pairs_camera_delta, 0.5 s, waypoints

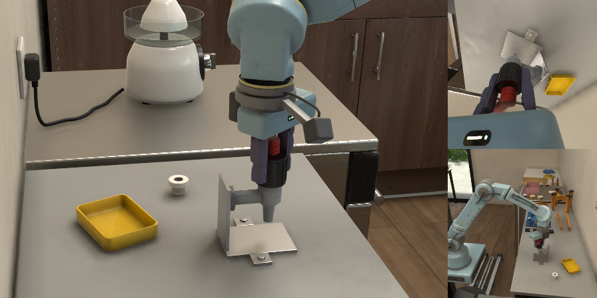R 46 27 900, -2 91 41, -66 29 -69, 36. Camera 495, 3 -91 -41

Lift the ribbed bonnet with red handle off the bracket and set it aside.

position x=+19 y=-1 z=-2 rotation rx=+1.1 ry=-58.8 rz=-26.1 grip=-36
